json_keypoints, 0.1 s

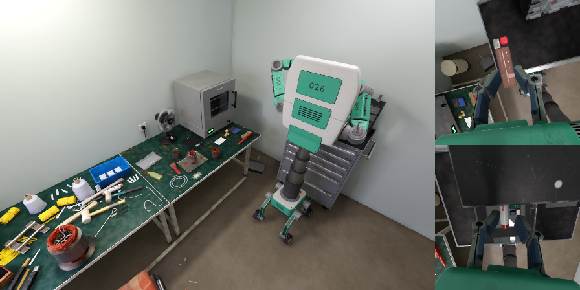R 608 51 522, 19 -3 -98, -20 -98 0, 28. L 420 221 648, 34 0 -94, 0 -100 0, 23. Base. Camera -1432 -455 1351, 54 58 -61, 73 -68 -1
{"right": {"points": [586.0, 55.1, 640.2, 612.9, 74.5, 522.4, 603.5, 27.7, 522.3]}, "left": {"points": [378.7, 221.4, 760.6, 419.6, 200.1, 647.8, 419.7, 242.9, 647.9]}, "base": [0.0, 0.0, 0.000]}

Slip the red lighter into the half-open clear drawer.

{"right": {"points": [578.5, 44.0, 675.8, 609.3, 83.0, 558.0, 592.1, -3.1, 557.8]}, "left": {"points": [378.2, 221.2, 760.8, 419.2, 211.4, 648.0, 419.3, 231.4, 648.1]}}
